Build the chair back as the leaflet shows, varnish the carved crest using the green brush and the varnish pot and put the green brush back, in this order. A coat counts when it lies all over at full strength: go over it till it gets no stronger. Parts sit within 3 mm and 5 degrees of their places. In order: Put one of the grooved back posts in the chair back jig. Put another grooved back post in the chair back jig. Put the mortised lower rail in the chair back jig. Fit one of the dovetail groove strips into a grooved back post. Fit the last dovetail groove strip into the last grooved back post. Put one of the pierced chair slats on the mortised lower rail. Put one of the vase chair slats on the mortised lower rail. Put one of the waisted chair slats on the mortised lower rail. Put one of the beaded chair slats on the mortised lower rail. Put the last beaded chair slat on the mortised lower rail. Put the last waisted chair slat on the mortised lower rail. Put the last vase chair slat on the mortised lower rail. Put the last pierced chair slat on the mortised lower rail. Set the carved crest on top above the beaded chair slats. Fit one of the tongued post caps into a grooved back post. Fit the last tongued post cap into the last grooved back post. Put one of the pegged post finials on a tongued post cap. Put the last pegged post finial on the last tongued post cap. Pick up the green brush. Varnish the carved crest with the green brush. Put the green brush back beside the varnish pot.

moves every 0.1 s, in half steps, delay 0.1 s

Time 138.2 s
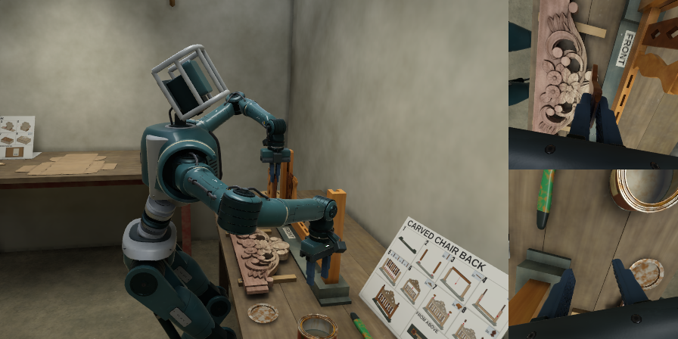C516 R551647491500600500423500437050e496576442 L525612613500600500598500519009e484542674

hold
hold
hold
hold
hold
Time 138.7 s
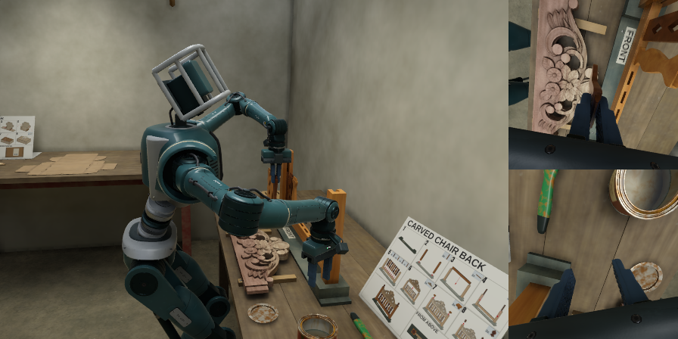C516 R551647489501600500423500437050e496576440 L526612611500600499598500519009e484542672

L514498503
L534494506
L564488509
L587486513
L590490516
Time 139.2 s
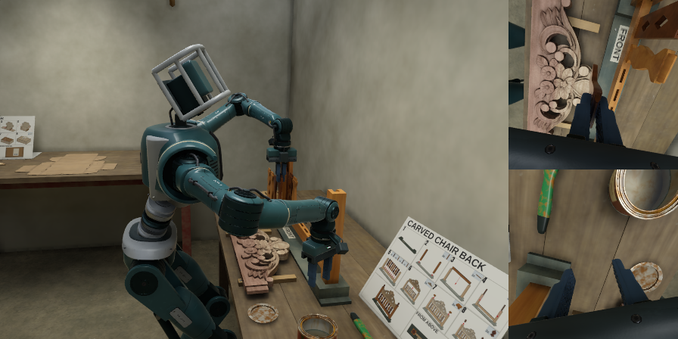C516 R551647489501600500423500437050e496576440 L533611612500600499598500519009e487543670

L579498514
L548510507
L523518504e511504489
L507512502
L503504501
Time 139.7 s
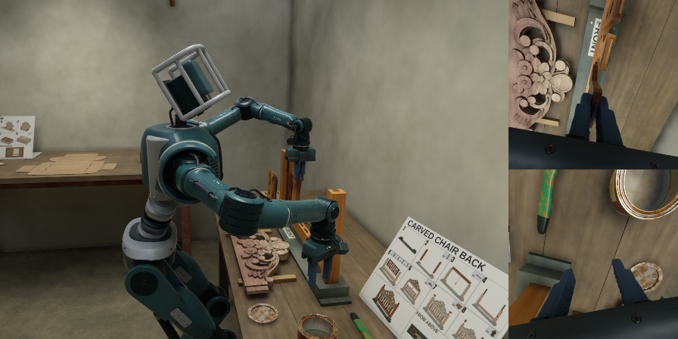C516 R551647489501600500423500437050e496576440 L550612616500600499598500519009e494546665

L500500500
L500500500
L500500500
L501504502
L501510504
L501514504
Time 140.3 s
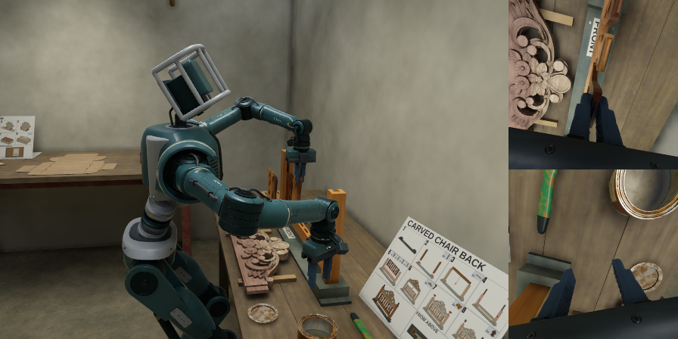C516 R551647489501600500423500437050e496576440 L550613616500600499598500519009e494546665

L501518502
L498522501
L500526500
L500524500
L500518500
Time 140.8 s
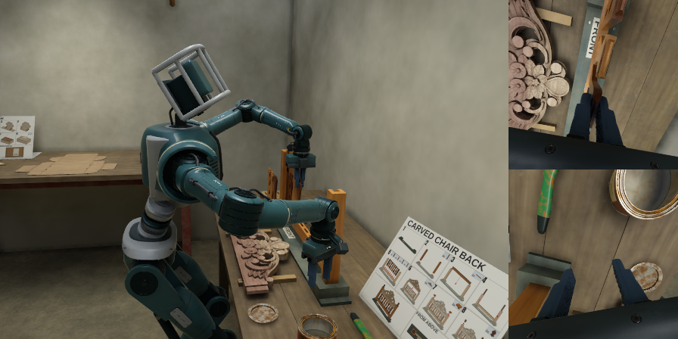C516 R551647489501600500423500437050e496576440 L550618616500600499598500519009e495549665

L500510500
hold
hold
L500504500500500500517
hold
hold
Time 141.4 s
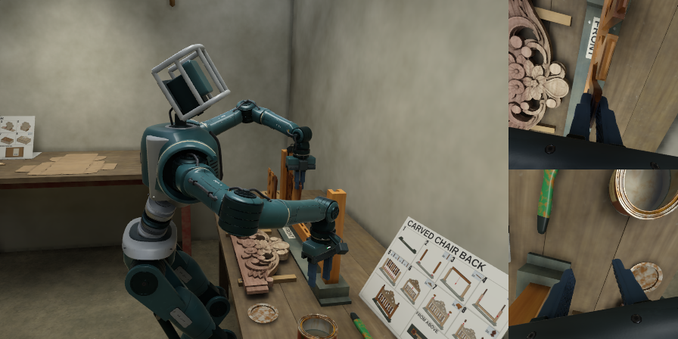C516 R551647489501600500423501437050e496576440 L550620616500600500598500519009e495550665

hold
hold
hold
L500492500
L500478500
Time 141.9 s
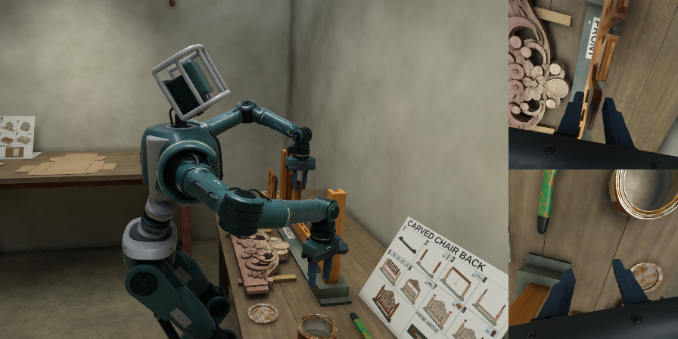C516 R551647489501600500423500437050e496576440 L550620616500600500598500519026e495550665

L500462500
L500448500
L494448507500500500504
L481460518
L462474541
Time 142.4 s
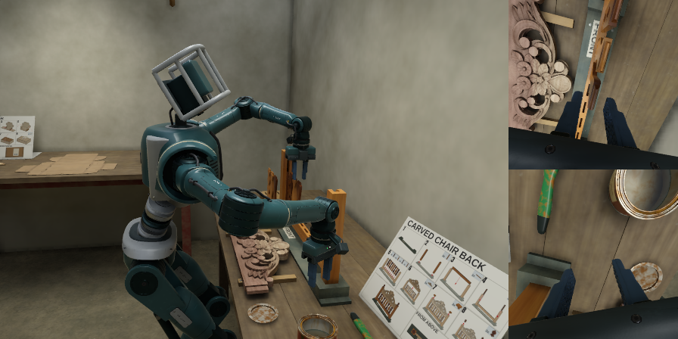C516 R551647489501600500423500437050e496576440 L549609617501600500598500519030e493546666

L442482566e437492559
L430488585e420498570
L428492597e411514574
L435496603e407526569
L440500609501502502500e406532560
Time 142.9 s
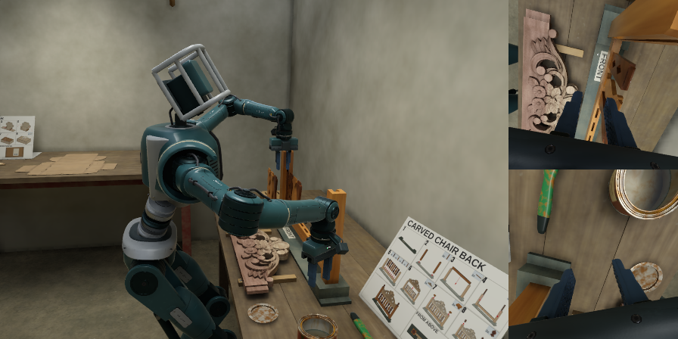C516 R551647489501600500423501437050e496576440 L533605638501600499598499519030e475545681

L448506615e411540552
L459510619e417542541
L470516621
L482520623
L492526623
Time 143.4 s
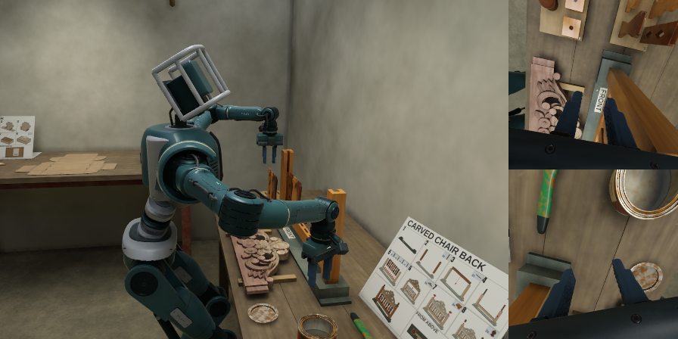C516 R551647489500600500423500437050e496577440 L521607669501600499598499518030e451556694

L500530622
L507532622
L513534622e504504500
L518538622
L518540622
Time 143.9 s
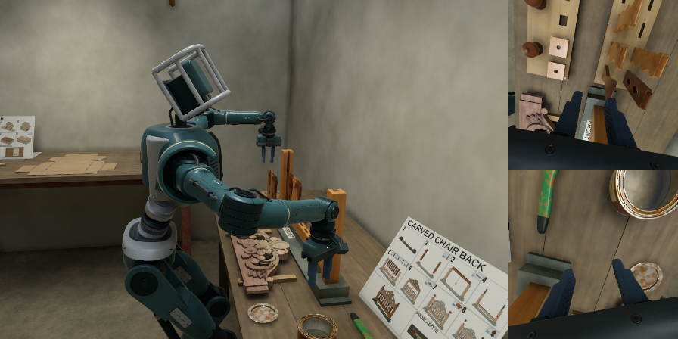C516 R551647489501600500423501437050e496576440 L521616702500600499598500518030e446563696

L516542614
L515540606
L513538583
L509532550
L505522524
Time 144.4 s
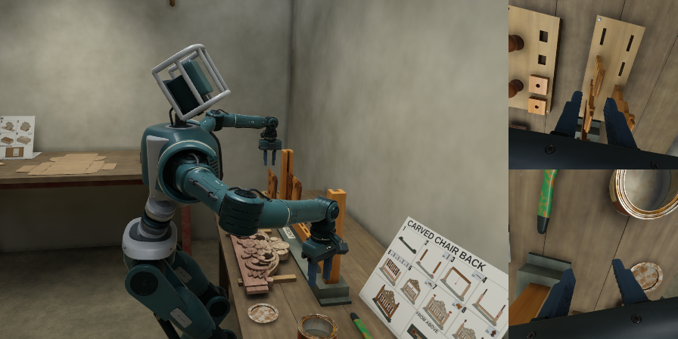C516 R551647489501600500423500437050e496576440 L524626728500600499598500518030e457564695

hold
hold
L503500501
hold
hold
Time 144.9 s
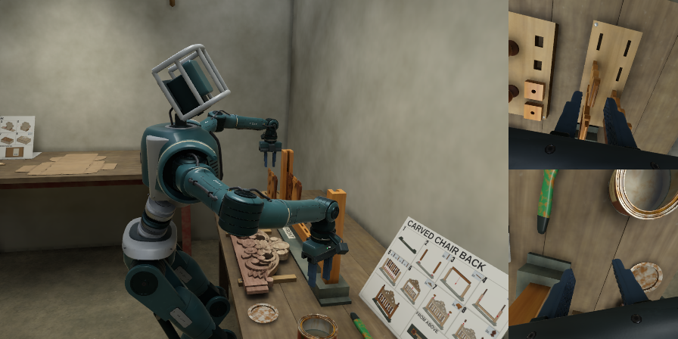C516 R551647489501600500423500437050e496576440 L525628730500600500598500518030e459566694

L500508500
L500520500
L501534502
L501542502
L501538502
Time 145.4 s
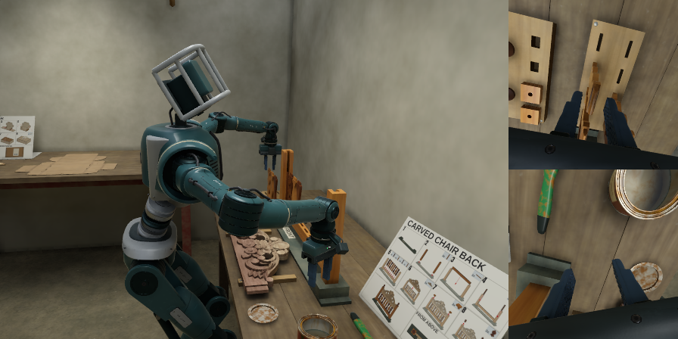C516 R551647489501600500423500437050e496576440 L525633730500600500598500518030e459567694

L501526502502500499470
L500512500
L500504500
hold
hold
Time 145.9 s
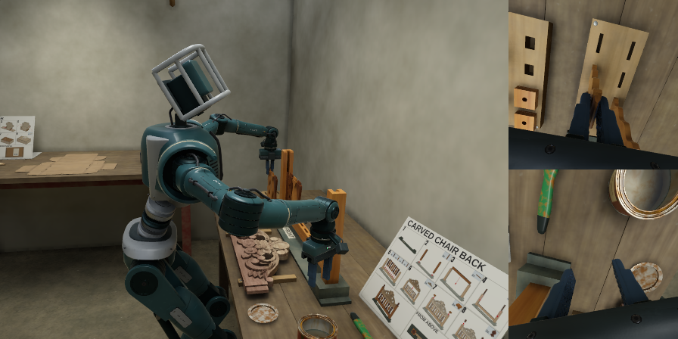C516 R551647489501600500423500437050e496576440 L525638730501600501598499518010e460569694

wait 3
L500498500
L500486500
L500470500e497484499
L499458498e496480500
L493450494
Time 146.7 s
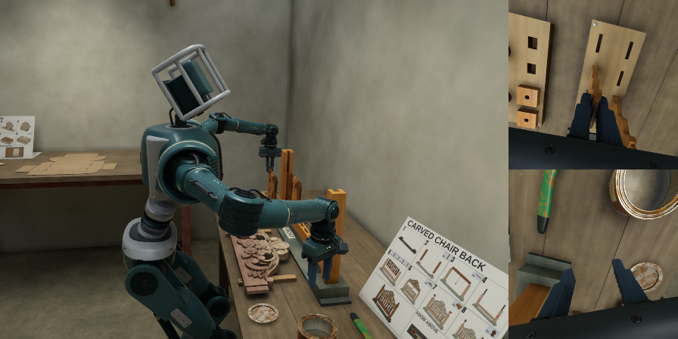C516 R551647489500600500423500437050e497576440 L525634730501600501598499518009e460567694

L476448477498500501500
L459448456e431500516
L455450428
L458450405
L475456387
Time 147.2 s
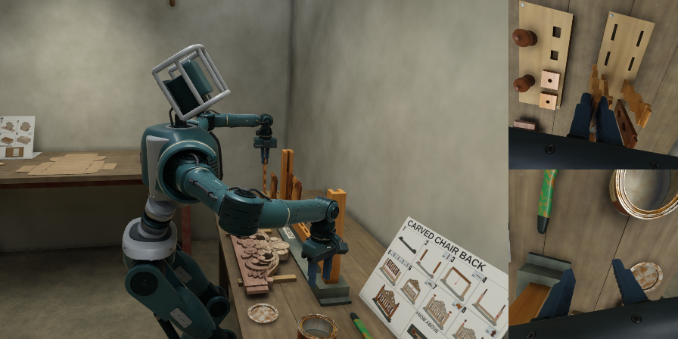C516 R551647489501600500423500437050e496576440 L517620718501600500598499518009e446566697

L494462380
L510466376
L520470376
L524474375e538466492
L527478376
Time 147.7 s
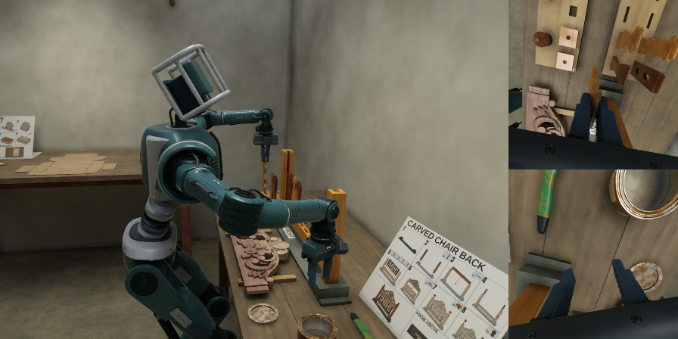C516 R551647489500600500423500437050e496576440 L518610686500600500598500518009e443565697

L529482375
L529488375
L529490375
L528494373e577456461
L526498374
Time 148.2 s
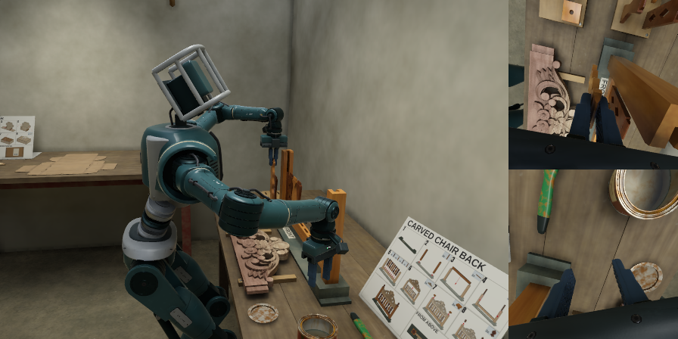C516 R551647489501600500423500437050e497576440 L526606652500600500598500518009e460555692

L526500374
L530504372
L536506377e584474429
L544510382e582478419
L557512392
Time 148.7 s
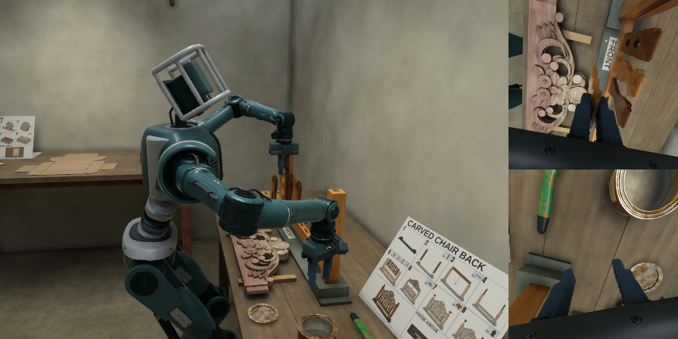C516 R551647489500600500423500437050e497576440 L535607618500600500598500518009e482546676

L570514415
L577516440
L562520467
L540520487
L519512499
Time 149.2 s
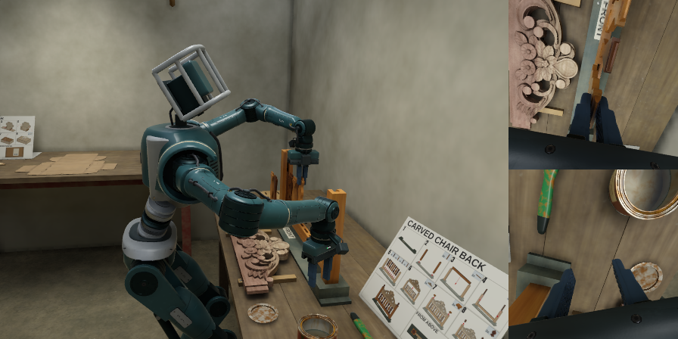C516 R551647489501600500423500437050e496577440 L551611601500600500598500518009e500547656

L507504502499498498500
hold
hold
L501504504
L503508507
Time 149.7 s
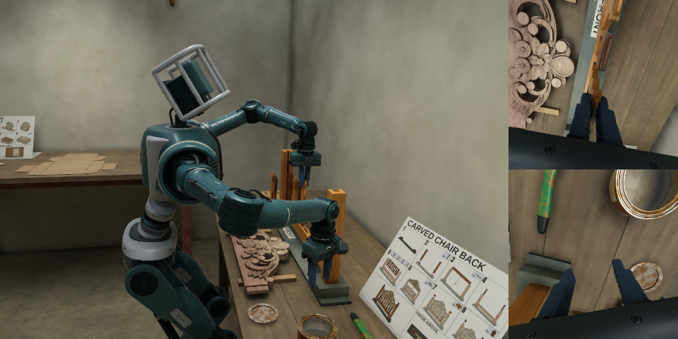C516 R551647489501600500423500437050e496577440 L553612601501600499598500519009e501548655

L502514506
L501516502
L500522500
L500526500
L500524500
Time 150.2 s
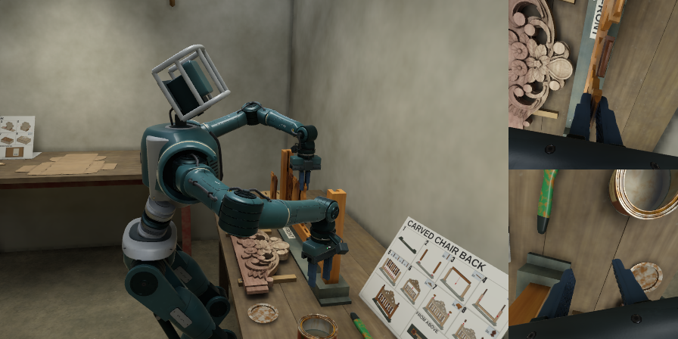C516 R551647489501600500423500437050e496577440 L553617602500600500598500519009e501550656

L500518500
L500510500
hold
hold
L503504501500500500517
hold
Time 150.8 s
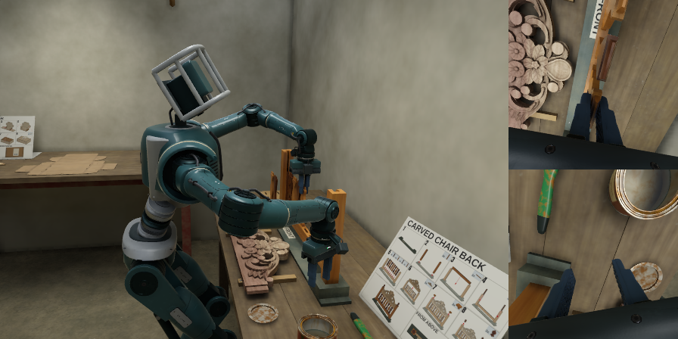C516 R551647489501600500423501437050e496576440 L553620602500600500598500519009e502552656

L500502500
hold
L500492500
L500478500
L500462500
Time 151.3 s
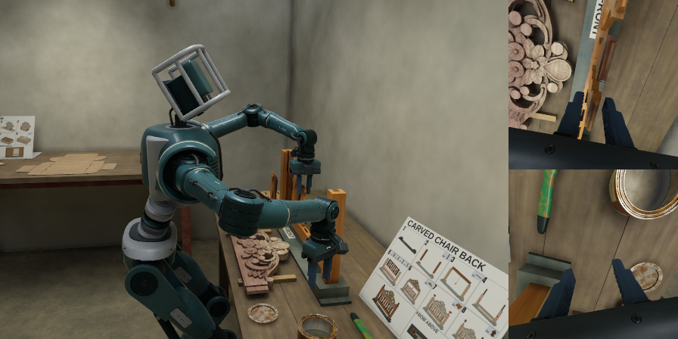C516 R551647489500600500423500437050e496577440 L553620602500600500598500519026e502552656

L500448500
L501448508500500500504e489472500
L504460522
L511476549
L518484579
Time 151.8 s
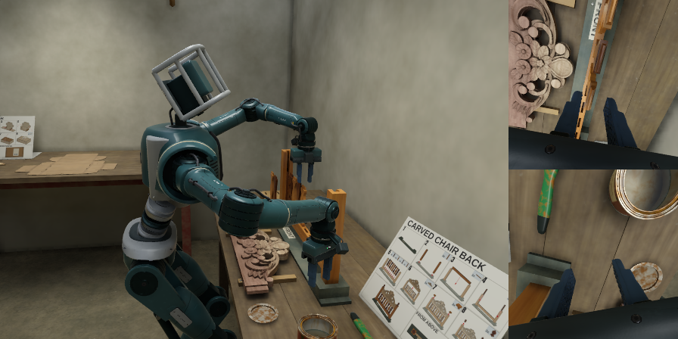C516 R551647489501600500423501437050e496576440 L553608604501600500598499519030e500547657

L521486603
L521488614
L521492621
L521496619
L517498620e476508531
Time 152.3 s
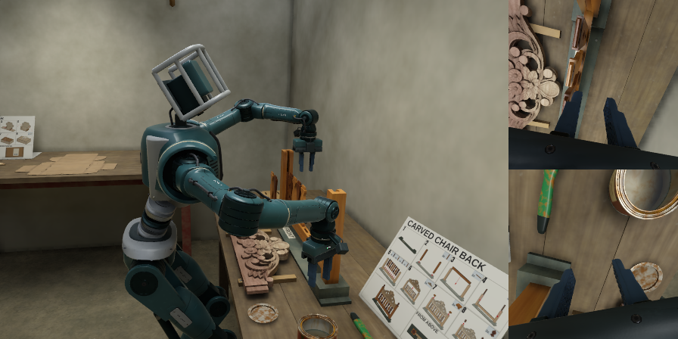C516 R551647489501600500423500437050e496576440 L558604632501600499598499519030e492549668

L510500620e475508529
L505504623e475512529
L498512621
L491518620502502499500
L481524617
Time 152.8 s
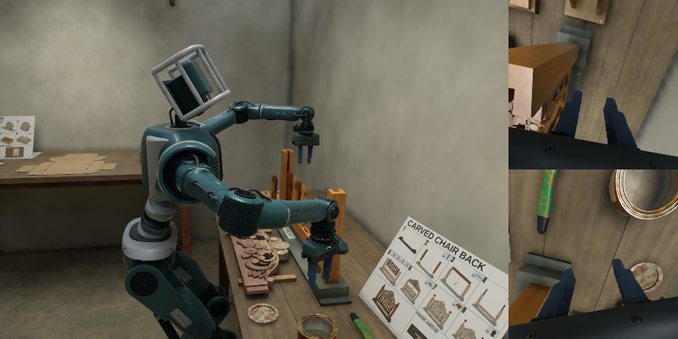C516 R551647489501600500423500437050e496577440 L560605665501600499598500519030e486553677

L475528613
L473534612
L468540611
L465546608
L466548599
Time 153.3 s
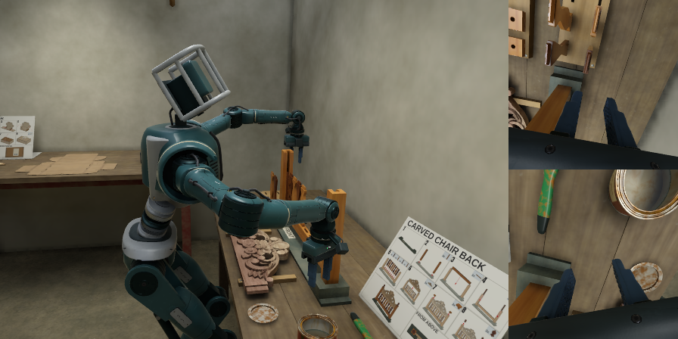C516 R551647489501600500423501437050e496577440 L553614696501600500598499518030e478560684

L469552585e492524512
L477548563e496518506
L486538536
L495524515
L499510503
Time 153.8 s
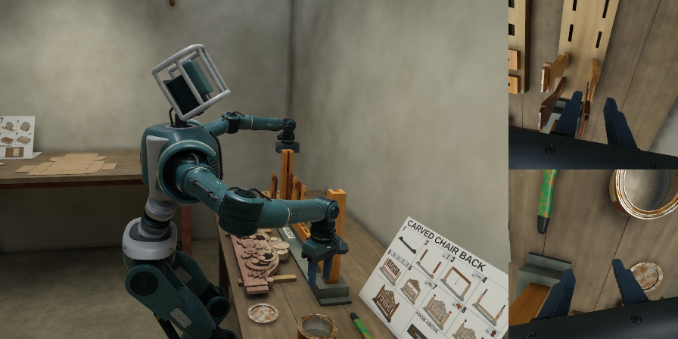C516 R551647489501600500423501437050e496576440 L545627716501600500598499518030e476566687

hold
hold
L500500500
L500506500
L500514500
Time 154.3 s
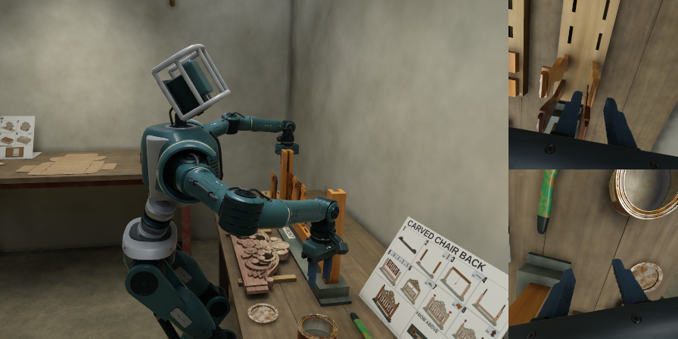C516 R551647489501600500423500437050e497576440 L545628716501600500598499518030e476567687

L500526500501500502500
L501538502
L501540502
L500532500
L500520500500500500470
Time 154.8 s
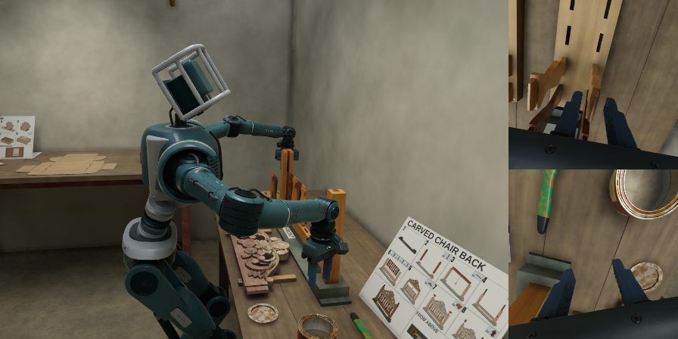C516 R551647489501600500423500437050e497576440 L545636717500600501598500518030e477570687

hold
hold
hold
hold
hold
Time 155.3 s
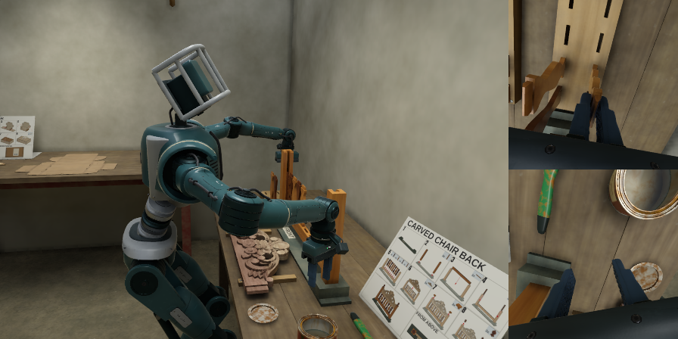C516 R551647489501600500423500437050e497576440 L545638717500600501598500518009e477571687

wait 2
L500492500
L500478500
L500462500
L497448499
L489432494
